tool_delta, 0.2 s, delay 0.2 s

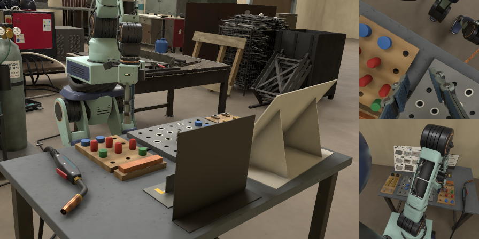R -151 389 1222, 1 100 0, 5 0 100, 43. Base. Camera 488, 2 31 95, 100 -7 0

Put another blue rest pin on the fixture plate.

R577444510500501500500 B500500500
